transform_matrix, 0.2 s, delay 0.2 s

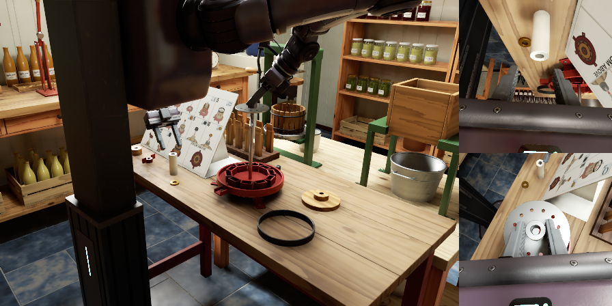R 351 -58 284, -28 58 -77, 90 43 0, 27. L 249 204 108, -16 -63 -76, 97 -25 0, 48. Base. Camera -487 -757 564, 67 64 -38, 69 -73 1
right matrix: -0.331 0.902 -0.277 0.351 0.693 0.432 0.577 -0.058 0.640 -0.001 -0.768 0.284; gripper: 0.027
left matrix: 0.188 0.969 -0.158 0.249 0.739 -0.245 -0.627 0.204 -0.647 0.001 -0.763 0.108; gripper: 0.048
base: 0.000 0.000 0.000

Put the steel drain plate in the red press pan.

right matrix: -0.331 0.902 -0.277 0.350 0.693 0.432 0.578 -0.058 0.641 0.000 -0.768 0.255; gripper: 0.000
left matrix: 0.189 0.969 -0.157 0.252 0.744 -0.245 -0.621 0.203 -0.641 0.000 -0.768 0.083
